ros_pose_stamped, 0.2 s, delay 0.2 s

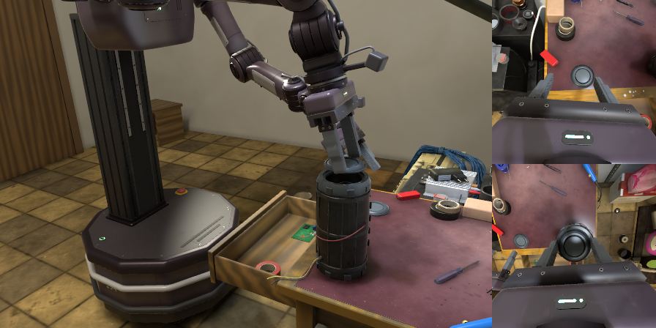R 718 -232 313, 27 1 -96, 3 -100 0, 65. L 667 50 172, 65 -7 -75, -12 -99 0, 80. Camera 945 -868 571, -52 77 -37, 84 54 -6
right_pose: {position: {x: 0.7176, y: -0.2315, z: 0.3133}, orientation: {x: -0.990, y: -0.016, z: -0.138, w: 0.003}}
right_gripper: {position: 0.0647}
left_pose: {position: {x: 0.6668, y: 0.0499, z: 0.1719}, orientation: {x: 0.935, y: -0.054, z: 0.351, w: 0.020}}
left_gripper: {position: 0.0797}

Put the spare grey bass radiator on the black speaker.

right_pose: {position: {x: 0.7142, y: -0.2316, z: 0.3032}, orientation: {x: -0.990, y: -0.016, z: -0.138, w: 0.003}}
right_gripper: {position: 0.0615}
left_pose: {position: {x: 0.6668, y: 0.0499, z: 0.1720}, orientation: {x: 0.935, y: -0.054, z: 0.351, w: 0.020}}
